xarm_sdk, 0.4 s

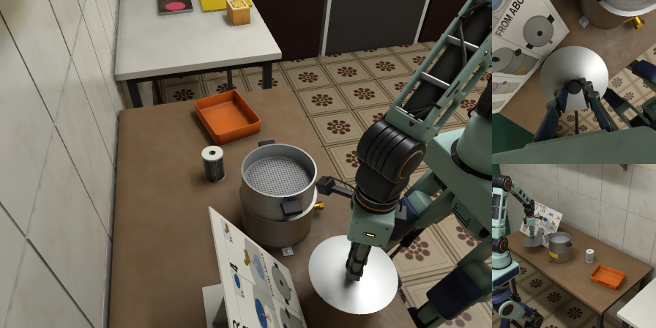R 413 125 129, 0 0 -100, -56 -83 0, 30. Camera 701 436 761, -19 -69 -70, -96 29 -3
arm.set_servo_cartesian([413.5, 125.1, 128.7, 179.9, 0.0, -34.4])
arm.set_gripper_position(187)

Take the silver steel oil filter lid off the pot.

arm.set_servo_cartesian([412.4, 127.6, 54.5, 180.2, -0.1, -34.3])
arm.set_gripper_position(130)
